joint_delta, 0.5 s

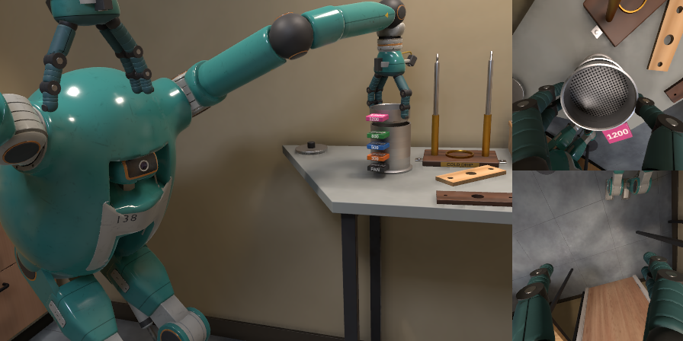R joints 163 85 -86 102 129 -115 -31, 402 -250 315, 0 0 -100, 0 100 0, 126, tips 0 -75 146, 12 74 147, -12 74 147. L joints 143 29 103 76 67 94 -104, 501 526 155, -1 0 -100, 87 -49 -1, 91, tips 0 57 146, 12 -51 147, -12 -51 147. Torso joints 324. Base. Camera 969 -656 382, -58 76 -28, 80 59 -8

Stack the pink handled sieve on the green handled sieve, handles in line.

L487500510508511486494485t500464497i500528497m500529497
